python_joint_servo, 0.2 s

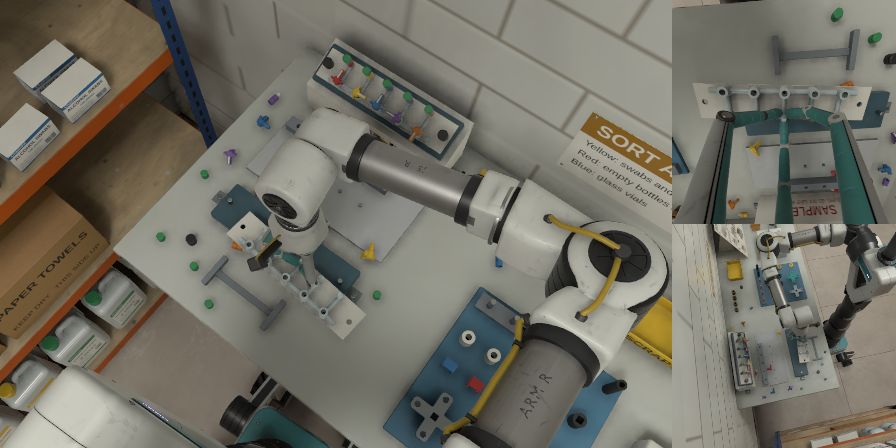R joints 84 13 -99 105 -98 81 -138, 343 95 63, -1 1 -100, 63 78 0, 5, tips 0 -9 197, 7 5 198, -8 5 198. Torso joints 489. Base. Camera 100 -121 1006, 32 20 -92, 54 -84 0
arm.servo_j([1.464, 0.220, -1.734, 1.833, -1.712, 1.407, -2.405])
arm.gripper.move(0.005)
arm.move_thumb(0.000, -0.009, 0.197)
arm.move_index(0.007, 0.005, 0.198)
arm.move_middle(-0.008, 0.005, 0.198)
torso.move(0.489)
base.move(0.000, 0.000, 0.000)

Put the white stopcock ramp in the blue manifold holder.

arm.servo_j([1.465, 0.100, -1.721, 1.624, -1.685, 1.418, -2.552])
arm.gripper.move(0.037)
arm.move_thumb(0.000, 0.016, 0.186)
arm.move_index(-0.026, -0.015, 0.179)
arm.move_middle(0.025, -0.015, 0.179)
